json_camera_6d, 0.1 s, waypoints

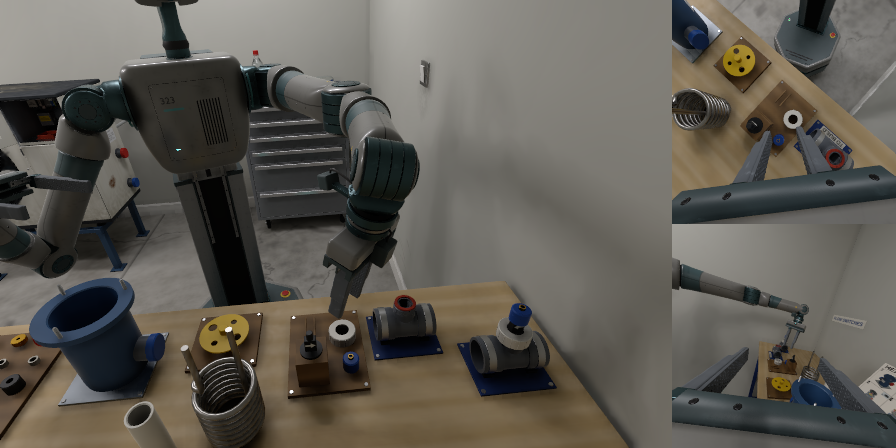R -522 -48 644, 99 10 -11, -14 41 -90, 128. L 17 128 591, -16 76 63, 57 -45 69, 45. Base. Camera 568, -5 -85 -53
{"right": {"position": [-0.522, -0.048, 0.644], "rotation": [0.043, -0.907, -0.420, -0.139, 0.410, -0.901], "gripper": 0.128}, "left": {"position": [0.017, 0.128, 0.591], "rotation": [-0.806, -0.474, 0.355, 0.569, -0.453, 0.686], "gripper": 0.045}, "base": [0.000, 0.000, 0.000]}

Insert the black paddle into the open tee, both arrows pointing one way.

{"right": {"position": [-0.521, -0.048, 0.644], "rotation": [0.043, -0.907, -0.418, -0.139, 0.409, -0.902], "gripper": 0.128}, "left": {"position": [-0.031, 0.150, 0.568], "rotation": [-0.291, -0.544, 0.787, 0.956, -0.188, 0.224], "gripper": 0.045}, "base": [0.000, 0.000, 0.000]}
